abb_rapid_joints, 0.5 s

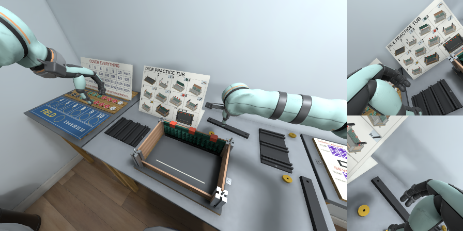R joints 95 51 -77 103 91 -105 127, 573 -121 147, 0 1 -100, 94 -34 0, 44, tips 12 11 104, 20 67 105, 5 67 105. L joints 53 103 -9 122 125 -100 75, 430 332 322, 0 0 -100, -100 0 0, 40, tips 13 -13 105, 20 -65 106, 6 -66 106. Torso joints 208. Base. Camera 170 19 517, 72 17 -67, 20 -98 -3
T_ROB_R: MoveAbsJ [95.4,51.2,-76.8,102.6,90.5,-104.5,126.9], vmax, fine, tool0;
T_ROB_R: g_MoveTo 43.6;
T_ROB_R: Set_thumb [12.2,11.0,104.0];
T_ROB_R: Set_index [20.2,67.0,105.2];
T_ROB_R: Set_middle [5.2,67.5,104.9];
T_ROB_L: MoveAbsJ [53.4,102.7,-9.0,121.8,125.0,-99.7,75.1], vmax, fine, tool0;
T_ROB_L: g_MoveTo 40.3;
T_ROB_L: Set_thumb [12.8,-12.8,104.8];
T_ROB_L: Set_index [19.7,-65.4,105.6];
T_ROB_L: Set_middle [5.7,-66.1,105.7];
Set_torso [208.5];
Set_base [0.0,0.0,0.0];

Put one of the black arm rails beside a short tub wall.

T_ROB_R: MoveAbsJ [89.5,46.7,-75.6,82.7,81.5,-94.1,113.0], vmax, fine, tool0;
T_ROB_R: g_MoveTo 43.9;
T_ROB_R: Set_thumb [12.3,10.8,104.0];
T_ROB_R: Set_index [20.2,67.1,105.2];
T_ROB_R: Set_middle [5.2,67.6,104.9];
T_ROB_L: MoveAbsJ [53.3,102.8,-9.0,121.8,125.0,-99.6,75.0], vmax, fine, tool0;
T_ROB_L: g_MoveTo 40.6;
T_ROB_L: Set_thumb [12.9,-12.6,104.8];
T_ROB_L: Set_index [19.7,-65.5,105.5];
Set_base [-0.1,0.0,0.0];
